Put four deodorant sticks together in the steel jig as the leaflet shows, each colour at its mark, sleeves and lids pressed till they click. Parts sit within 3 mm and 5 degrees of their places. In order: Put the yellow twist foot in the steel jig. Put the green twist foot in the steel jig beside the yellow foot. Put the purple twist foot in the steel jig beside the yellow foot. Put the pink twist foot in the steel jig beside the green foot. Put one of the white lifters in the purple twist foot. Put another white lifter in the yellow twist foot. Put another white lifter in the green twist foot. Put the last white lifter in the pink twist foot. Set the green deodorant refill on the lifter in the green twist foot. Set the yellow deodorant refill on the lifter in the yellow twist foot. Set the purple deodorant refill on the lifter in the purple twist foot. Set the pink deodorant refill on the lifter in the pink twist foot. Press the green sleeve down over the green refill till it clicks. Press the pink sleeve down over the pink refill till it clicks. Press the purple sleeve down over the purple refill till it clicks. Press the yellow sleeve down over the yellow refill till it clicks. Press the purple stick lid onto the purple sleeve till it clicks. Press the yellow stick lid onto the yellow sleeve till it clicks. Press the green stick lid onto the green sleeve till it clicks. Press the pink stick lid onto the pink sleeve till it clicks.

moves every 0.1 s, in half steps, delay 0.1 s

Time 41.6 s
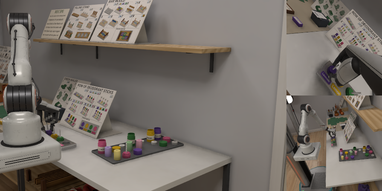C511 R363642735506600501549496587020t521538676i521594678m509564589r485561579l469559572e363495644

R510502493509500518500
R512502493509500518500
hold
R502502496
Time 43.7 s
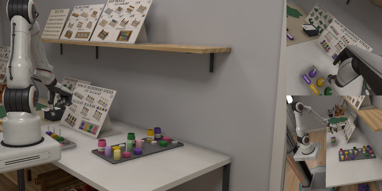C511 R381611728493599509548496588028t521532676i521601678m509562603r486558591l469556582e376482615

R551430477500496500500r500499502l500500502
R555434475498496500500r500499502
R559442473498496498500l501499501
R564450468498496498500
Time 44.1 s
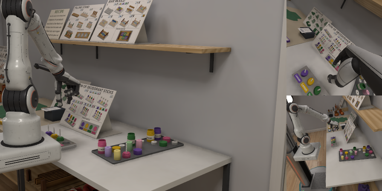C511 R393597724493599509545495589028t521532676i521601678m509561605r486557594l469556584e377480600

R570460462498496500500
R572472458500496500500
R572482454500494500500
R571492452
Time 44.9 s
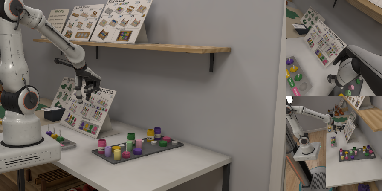C511 R424590704492599509539495592028t521532676i521601678m509561605r486557594l470555584e372481589

R579540439500494498500
R581544437500494498500
R579548438498494498500
R577550440498494498500
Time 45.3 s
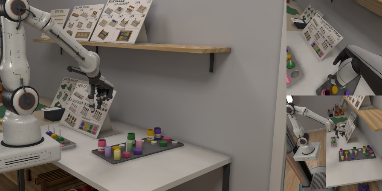C511 R441599691492599509535495594028t521532676i521601678m509561605r486557594l470555584e375480595

R577552440498494498500
R577552438498494498500
R577550438498496498500
R577550438498496498500
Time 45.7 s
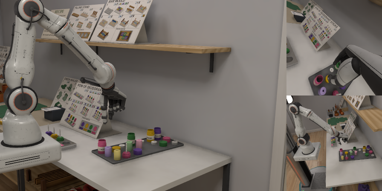C511 R458610678492599508531495595028t521532676i521601678m509561605r486557594l470555584e387481603

R573552440498496500500
R571552442498496500500
R561546450498496498500
R548540461
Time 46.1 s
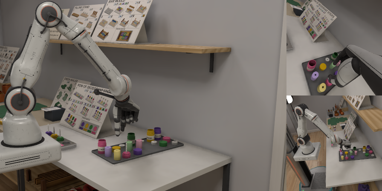C511 R476623663491599507527496596028t521532676i521601678m509561605r486557594l470555584e409487606

R529530474
R513518487
R504506496
hold
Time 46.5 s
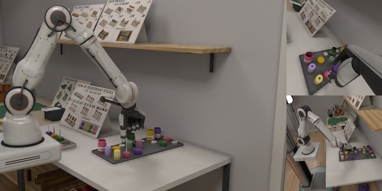C511 R480628660491599507527496596028t521532676i521601678m509561605r486557594l470555584e415490606

hold
hold
hold
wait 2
R498498500
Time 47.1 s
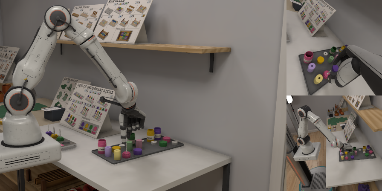C511 R480628660492599506527496596028t521532676i521601678m509561605r486557594l470555584e414489606

R496498500
hold
hold
R500502500
R500516500500498500500
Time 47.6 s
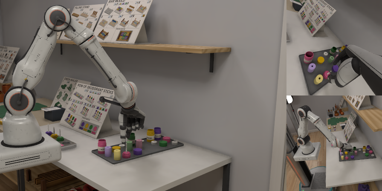C511 R480628660492599506527496596028t521532676i521601678m509561605r486557594l470555584e414489606

R502534500
R502552500
R500562500502500498500
R498558498
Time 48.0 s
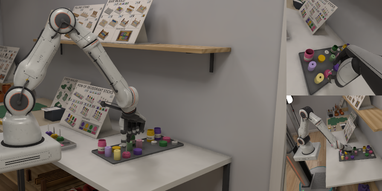C511 R481635660491599506526497596028t521532676i521601678m509561605r486557594l470555584e420492607

R498544498
R498528500
R498516500
R498506498
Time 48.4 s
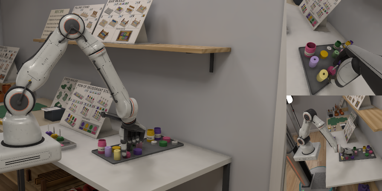C511 R481645660492599507526496596028t521532676i521601678m509561605r486557594l470555584e427497609

hold
hold
hold
Rt500505500i500496500
hold
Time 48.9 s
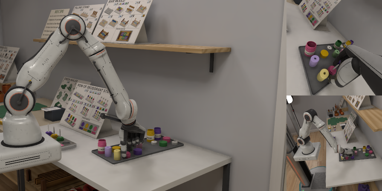C511 R481646660492599507526496596028t521532676i521601678m509561605r486557594l470555584e428498609

Ri500496500
Rt500504500i500496500
Ri500496500
Rt500504500i500496500
Rt500503499r500500499
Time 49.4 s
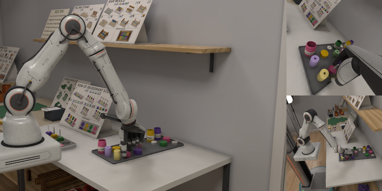C511 R481646660492599507526496596020t521538677i521597678m509561605r486557594l470555584e428498609

Rt501507498i501492498m500500496r500500496l500501497
Rt501511497i501488497l501501496
Rm500500495r500500496
R498486500t501512497i501488497m500500495r500500496l501501496
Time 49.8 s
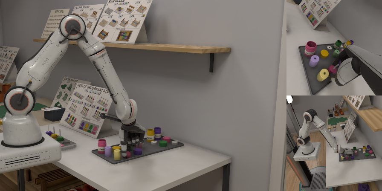C511 R481646660492599507526496596018t521539676i522596678m509561602r486557590l470556581e428498609

R498464500r500500496
R492436502500496500500m500500496r500501496l501501497
R484414505500494500500t501511498m500500496r500501496l500501497
R469410514500488500500
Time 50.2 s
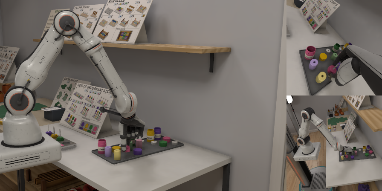C511 R479634661493600507524495597018t521540676i521596678m509562596r486558585l470558577e418492607

R449420521498480502500m500500496r500501496l500501497
R433446528498472502500m500501496r500501496l500501497
R428474532500466502500
R426496534500464504500m500502498r499502498l500501498
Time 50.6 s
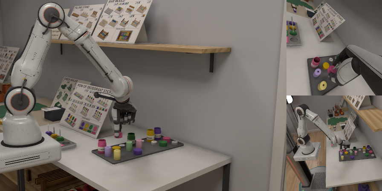C511 R468622666493600505508496600018t521539676i521595678m509562591r486558581l469559573e408487606

R428508534500462504500
R430512532500462502500
R434512530500464502500m500501499r500502499
R436510530500466504500
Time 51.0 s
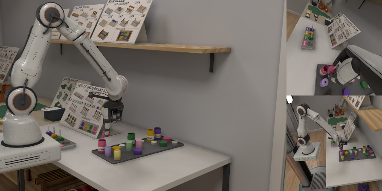C511 R453624673492600501480497598019t521539676i521595678m509564590r485560580l469560572e406486610

R434510530500464504500
R435510528502464502500
R435510528502464502500
R433510528500464502500
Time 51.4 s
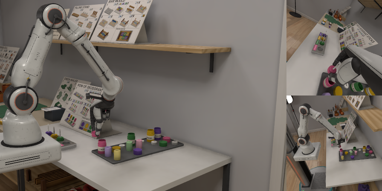C511 R439626680491600499455497589020t521539676i521595678m509565589r486561579l469560572e406487615

R434510530500464502500
R434510530502464502500
R435508528502466502500
R433510528500466502500
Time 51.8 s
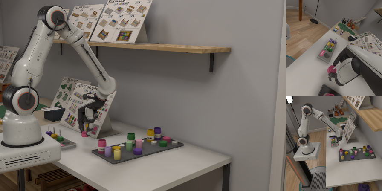C511 R424628687492600496432498573020t521539676i521595678m509565589r486561579l469560572e405489621

R430510530500466502500
R428512532500466504500
R424518534502466504500
R432526530502470502500
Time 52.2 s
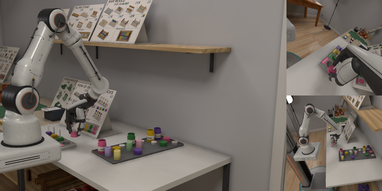C511 R409631694493600493415498553020t521539676i521595678m509565589r486561579l469560572e403491630

R445534523500476502500
R463534514502486502500
R482528505502494502500
R496516500
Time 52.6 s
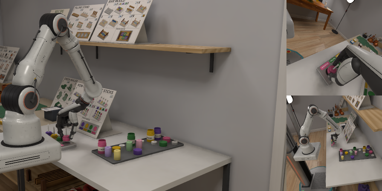C511 R398639699494599492408498539020t521539676i521595678m509565589r486561579l469560572e402496639

R500506500
hold
R500498496
hold
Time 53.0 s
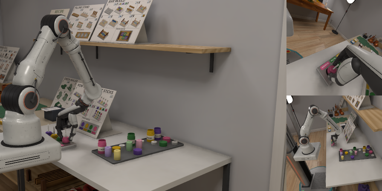C511 R398640699494599492408497539020t521539676i521595678m509565589r486561579l469560572e402497641

hold
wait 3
R502498496t500512497
hold
hold
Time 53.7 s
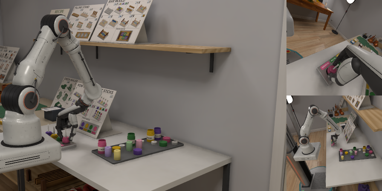C511 R398640699494600492408497539019t521539676i521595678m509565589r486561579l469560572e403497641

hold
R500498494510500497500
R501500490520500493500
R499502488522500493500
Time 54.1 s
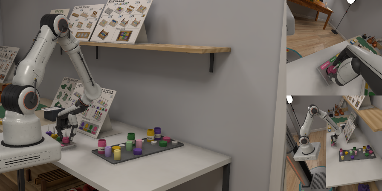C511 R398640699495600497408496539019t520539676i521595678m509565589r486561579l469560572e402496640

R497504490518500493500
R498504492512500495500
R498504494
R500502496498500500500
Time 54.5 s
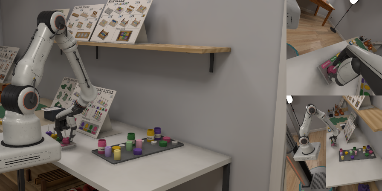C511 R398641698500600508408496538019t520539676i521595678m509565589r486561579l469560572e401493635

R500502496496500502500
R500502500490500505500
R502502504484500507500
R504502508482500507500
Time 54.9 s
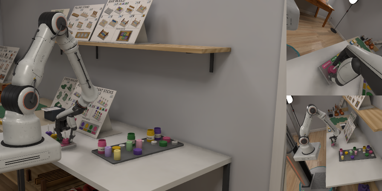C511 R398642697497600503408496538019t520539676i521595678m509565589r486561579l469560572e401494637

R504504508484500507500
R502504504490500505500
hold
hold
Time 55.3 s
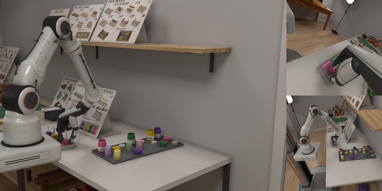C511 R398643698493600493408496539019t520539676i521595678m509565589r486561579l469560572e404498642

hold
Rt501509498i502491498
R500500498t500503499i500497499
Rt500499500i500501500
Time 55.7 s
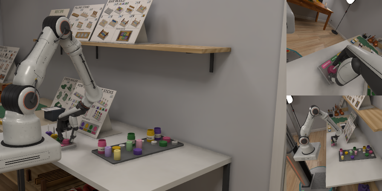C511 R398643698493600493408496539020t520539676i521596678m509565589r486561579l469560572e404498642

R500498498t500499500i500501500
R500496498t500498500i500502500
R500490498t500498500i500502500
R502470498t500497500i500503500
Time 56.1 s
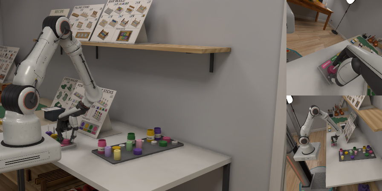C511 R398643698493600493408496539023t520537676i521598678m509565589r486561579l469560572e404498642

R506446498500502500500t501496500i500501500m500499505r500498503l501498503
R518424499500506500500m500498510r500499505l500498505
R536414500500512500500m500497510r500497510l501497508
R562426505500522498500m500497507l501498507
